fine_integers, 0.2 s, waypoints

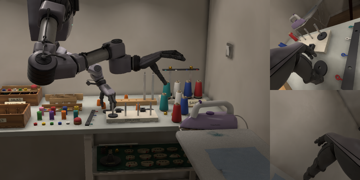R 506 -353 419, 80 -19 -57, 58 4 81, 96, tips 15 -12 123, 26 105 124, 5 106 125, -16 106 122, -40 102 103. L 256 376 40, 1 0 -100, -71 71 -1, 67, tips 15 -6 124, 24 -88 125, 5 -88 126, -11 -40 66, -27 -38 59. Base. Camera 213 -1674 704, 10 96 -26, 99 -10 1
50584,-35334,41867,16348,15463,6513,9600,1501,-1207,12306,2592,10545,12443,500,10635,12531,-1610,10621,12173,-3973,10204,10317,25577,37640,3969,-11961,28967,-133,6725,1512,-561,12427,2419,-8753,12549,500,-8818,12564,-1129,-3985,6564,-2706,-3766,5906,0,0,0

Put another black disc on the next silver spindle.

50585,-35339,41871,16357,15472,6532,9600,1499,-1201,12307,2591,10539,12445,500,10631,12533,-1610,10615,12175,-3972,10200,10320,25585,37617,3916,-11966,28961,-99,6735,1505,-529,12429,2426,-8768,12549,500,-8834,12566,-1142,-3993,6556,-2743,-3798,5826,3,3,0
